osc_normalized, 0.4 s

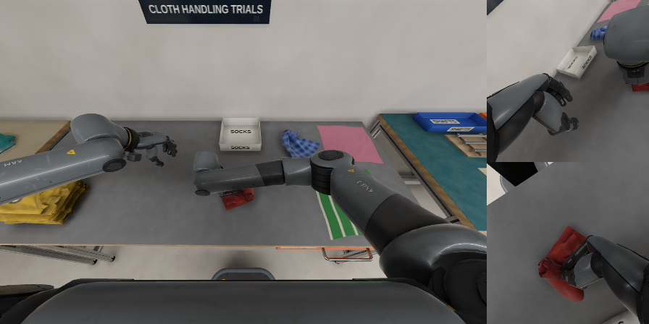R 456 16 850, 29 -78 -56, -19 52 -83, 0, tips 16 39 123, 24 53 126, 6 52 125, -13 47 121. L 494 274 1010, 1 0 -100, -89 45 -1, 36, tips 17 -21 123, 26 -73 125, 6 -73 125, -15 -73 121. Base. Head 0 52. Camera 125 -1 1455, 62 0 -79, 0 -100 0

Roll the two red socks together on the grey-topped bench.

[-0.026, 0.072, -0.029, 0.000, 0.000, 0.000, 1.00, 0.000, 0.000, 0.000, 0.000, 0.000, 0.000, 0.000, 0.000, 0.000, 0.000, 0.000, 0.000, 0.000, 0.000, 0.000, 0.000, 0.000, 0.000, 0.24, 0.000, 0.000, 0.000, 0.000, 0.000, 0.000, 0.000, 0.000, 0.000, 0.000, 0.000, 0.000, 0.000, 0.000, 0.000, 0.000, 0.000]
